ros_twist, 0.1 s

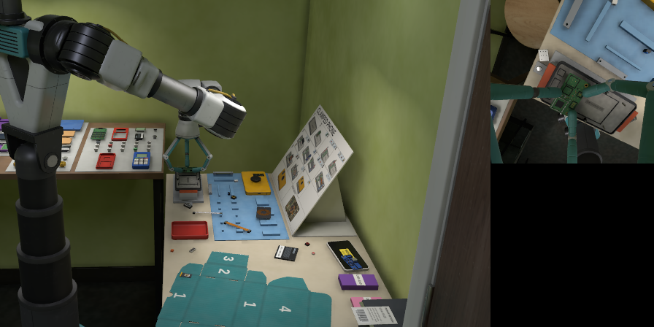R 522 -91 833, 0 0 -100, -76 -65 0, 37, tips 0 -25 167, 21 13 167, -22 12 167. Base. Camera -913 -1261 1677, 77 50 -39, 56 -82 4

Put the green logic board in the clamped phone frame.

twist: {linear: {x: 0.012, y: 0.005, z: -0.004}, angular: {x: 0.00, y: 0.00, z: 0.00}}
gripper: {position: 0.022}
thumb: {thumb_x: 0.000, thumb_y: 0.000, thumb_z: 0.000}
index: {index_x: 0.000, index_y: 0.000, index_z: 0.000}
middle: {middle_x: 0.000, middle_y: 0.000, middle_z: 0.000}
cmd_vel: {linear: {x: 0.000, y: 0.000}, angular: {z: 0.00}}
